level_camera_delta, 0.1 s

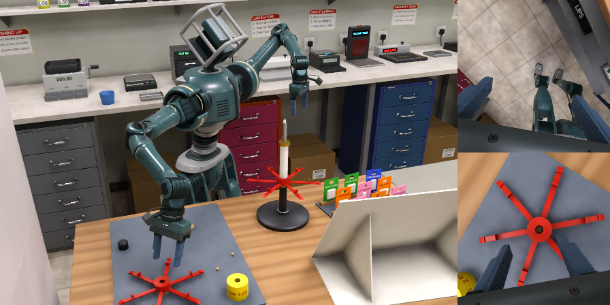R -203 794 1004, -16 95 -26, -87 -1 50, 63. L 295 662 1869, 0 100 0, -53 0 -85, 110. Base. Camera 907, -1 42 91, 100 3 0

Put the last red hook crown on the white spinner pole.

R483520494497488502500 B500500500
